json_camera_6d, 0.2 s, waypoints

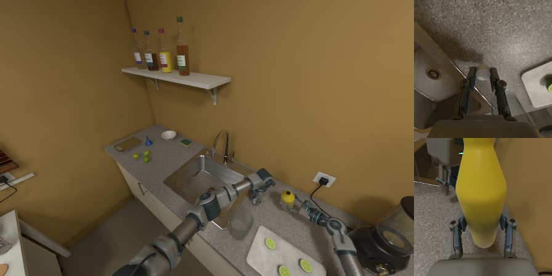R 441 342 774, -53 -21 82, 68 -69 26, 58. L 291 376 830, 1 82 57, 32 54 -78, 28. Base. Camera 1754, 0 -82 -57
{"right": {"position": [0.441, 0.342, 0.774], "rotation": [-0.510, -0.693, -0.510, 0.677, -0.689, 0.259], "gripper": 0.058}, "left": {"position": [0.291, 0.376, 0.830], "rotation": [0.947, -0.190, 0.258, 0.320, 0.542, -0.777], "gripper": 0.028}, "base": [0.000, 0.000, 0.000]}

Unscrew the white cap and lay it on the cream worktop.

{"right": {"position": [0.440, 0.341, 0.774], "rotation": [-0.511, -0.691, -0.511, 0.676, -0.690, 0.258], "gripper": 0.044}, "left": {"position": [0.291, 0.396, 0.843], "rotation": [0.975, -0.133, 0.175, 0.220, 0.558, -0.800], "gripper": 0.000}, "base": [0.000, 0.000, 0.000]}
